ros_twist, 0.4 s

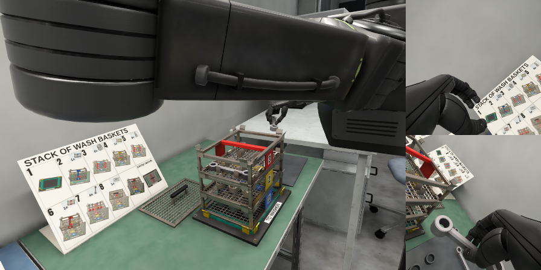R 375 -325 233, 28 7 -96, 89 37 29, 8, tips 12 29 104, 20 49 105, 5 50 104, -8 35 47, -18 35 43. L 560 278 435, 37 0 -93, -93 0 -37, 26, tips 13 -20 104, 20 -58 106, 5 -58 105, -8 -34 56, -18 -33 50. Base. Camera 44 579 502, 59 -75 -31, -80 -59 -8

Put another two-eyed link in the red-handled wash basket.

right_twist: {linear: {x: 0.045, y: 0.112, z: 0.054}, angular: {x: -0.03, y: -0.15, z: 0.67}}
right_gripper: {position: 0.000}
right_thumb: {thumb_x: 0.000, thumb_y: 0.000, thumb_z: 0.000}
right_index: {index_x: 0.000, index_y: 0.000, index_z: 0.000}
right_middle: {middle_x: 0.000, middle_y: 0.000, middle_z: 0.000}
right_ring: {ring_x: 0.000, ring_y: 0.000, ring_z: 0.000}
right_little: {little_x: 0.000, little_y: 0.000, little_z: 0.000}
left_twist: {linear: {x: 0.000, y: 0.000, z: 0.000}, angular: {x: 0.00, y: 0.00, z: 0.00}}
left_gripper: {position: 0.025}
left_thumb: {thumb_x: 0.000, thumb_y: 0.000, thumb_z: 0.000}
left_index: {index_x: 0.000, index_y: 0.000, index_z: 0.000}
left_middle: {middle_x: 0.000, middle_y: 0.000, middle_z: 0.000}
left_ring: {ring_x: 0.000, ring_y: 0.000, ring_z: 0.000}
left_little: {little_x: 0.000, little_y: 0.000, little_z: 0.000}
cmd_vel: {linear: {x: 0.000, y: 0.000}, angular: {z: 0.000}}
